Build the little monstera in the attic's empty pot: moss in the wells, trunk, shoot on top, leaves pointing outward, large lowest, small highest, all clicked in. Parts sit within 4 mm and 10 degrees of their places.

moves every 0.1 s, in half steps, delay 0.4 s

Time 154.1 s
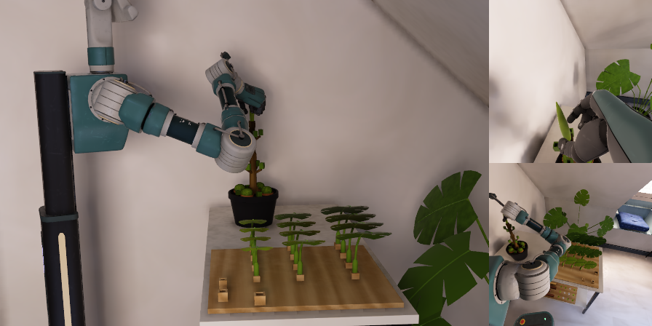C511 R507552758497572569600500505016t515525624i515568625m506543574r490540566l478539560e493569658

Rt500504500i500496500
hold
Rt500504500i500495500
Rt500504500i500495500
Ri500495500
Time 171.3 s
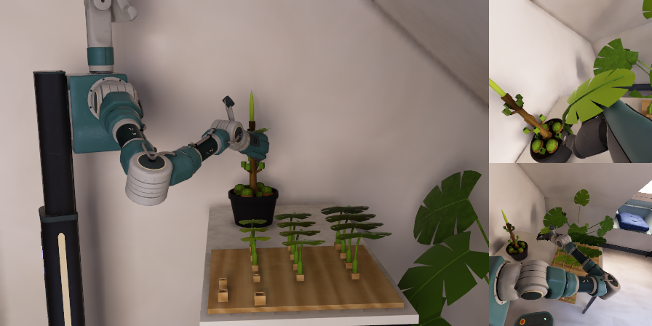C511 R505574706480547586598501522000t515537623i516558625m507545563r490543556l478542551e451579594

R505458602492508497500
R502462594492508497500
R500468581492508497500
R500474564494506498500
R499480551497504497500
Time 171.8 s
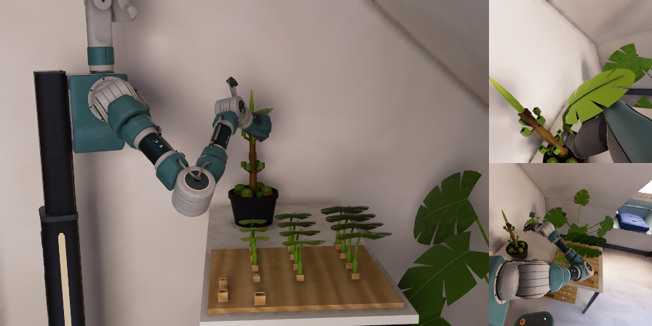C511 R508564729483552584598501519000t515537623i516558625m507545563r490543556l478542551e470588619

R499486538496504499500
R497494520498502499500
hold
hold
hold
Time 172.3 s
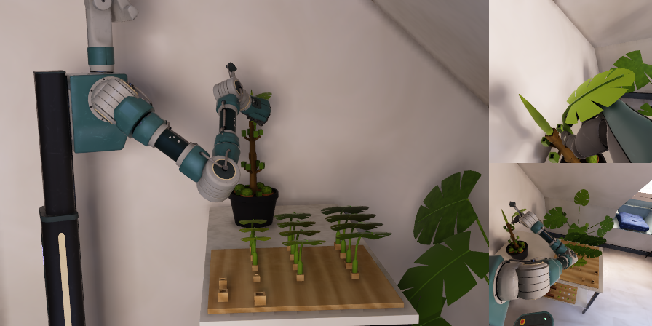C511 R509556750489557582599500513000t515537623i516558625m507545563r490543556l478542551e484585646

hold
hold
R496500501
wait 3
R497506501500506500500
R497512501501510498500
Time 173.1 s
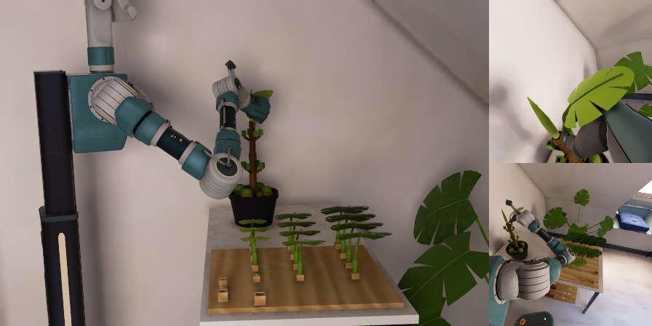C511 R509556751489557581599500513001t515536623i516559625m507545563r490543556l478542551e484585647

R496514501
R497510501500502500500
hold
R497502501
hold
hold
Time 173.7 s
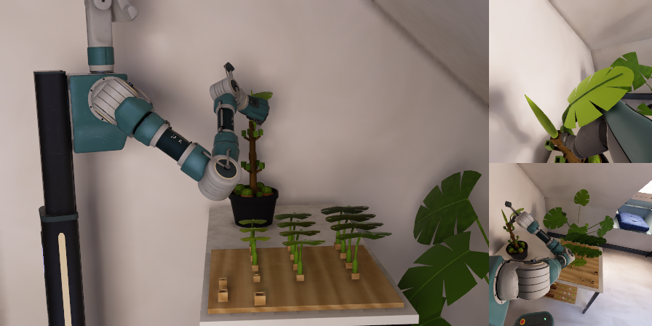C511 R509557751493557582600499508001t515536623i516559625m507545563r490543556l478542551e482586647

R497502501
R497506501
R496508501
R496508501
R496508501
R497508501
hold
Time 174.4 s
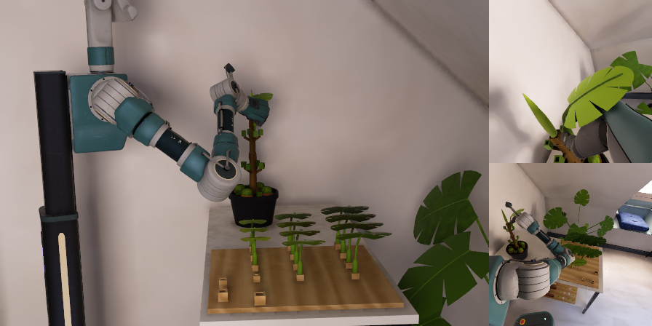C511 R509558751493557582600500508001t515536623i516559625m507545563r490543556l478542551e482587647

hold
hold
R496510501
R496516501
R496516501
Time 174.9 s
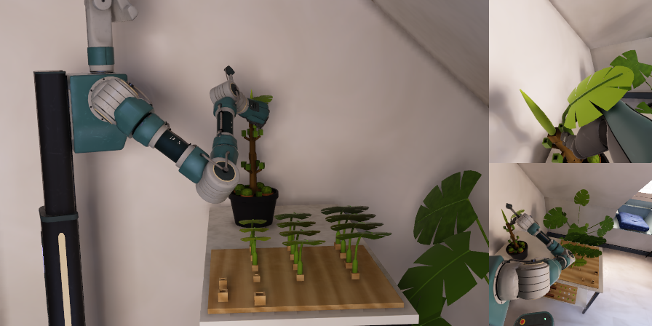C511 R509560751493557582600500508001t515536623i516559625m507545563r490543556l478542551e481588646

R497510501
R497508501
R497508501t502514496i503484494r500500499
hold
hold
hold
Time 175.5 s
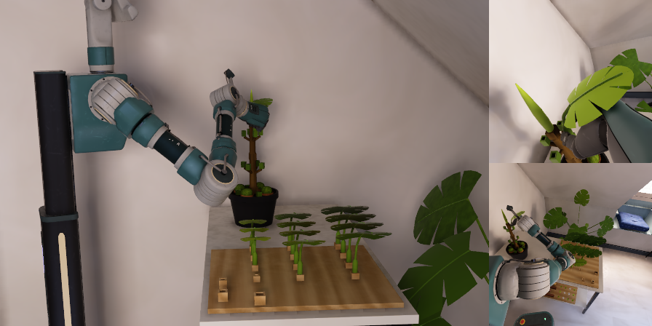C511 R509562751493557582600500508001t516536623i516559625m507545563r490543556l478542551e480589645

R497510503t501518493i502480492
R497514503t501519492i503479491
R497520503
R497522501
R497518503
hold
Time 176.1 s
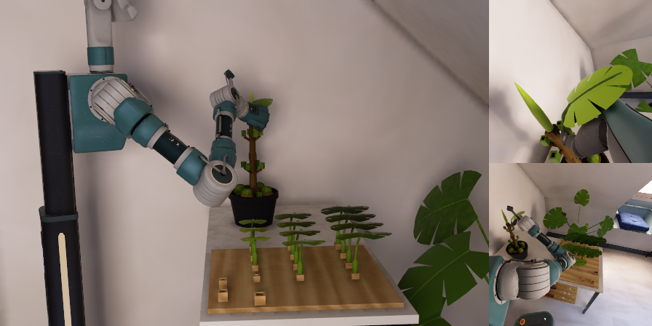C511 R509563751494556582600499508000t516536624i516559625m507545563r490543556l478542551e480589645

R496506505
R496500505e508492501
R496494505t497519493i498478490
R496490505
R496490505
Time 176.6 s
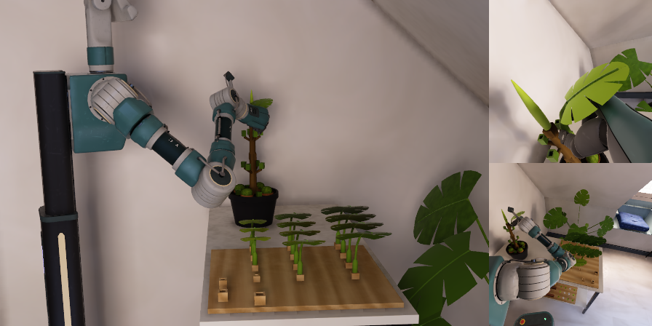C511 R509564750494556582600499508000t520537623i522559625m507545563r490543556l478542551e479590644

Rt503519493i503479491
hold
hold
R498500499t503514495
R499504497t503503499i494495498
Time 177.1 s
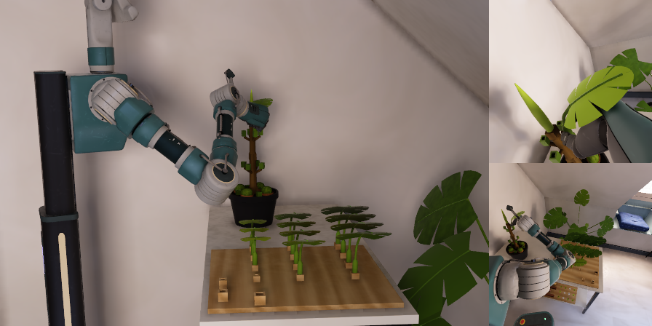C511 R509562751493557582600500508000t515536624i519559625m507545563r490543556l478542551e481588645

Rt502498500i497505501
R500504494t502497500i498505501
R502504477t501497500i499504500
R500502460t501497500i500503500
R500502449t500493500i499506500m500499503r500498502l500499502
